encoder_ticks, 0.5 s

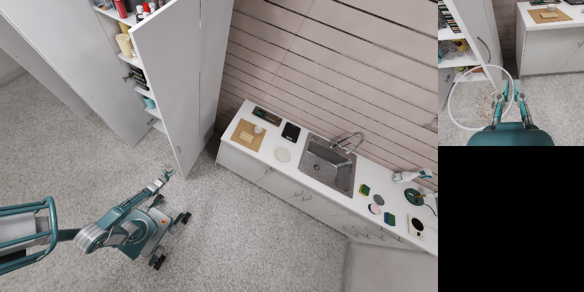R joints 2 -5 138 1 -17 -1, 491 -14 585, 90 -4 -44, -4 -100 1, 7. Base. Camera 310 -367 1721, 44 13 -89, 49 -86 12
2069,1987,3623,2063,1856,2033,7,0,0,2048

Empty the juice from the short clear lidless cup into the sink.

2070,1987,3623,2059,1856,2037,0,37,-87,2048
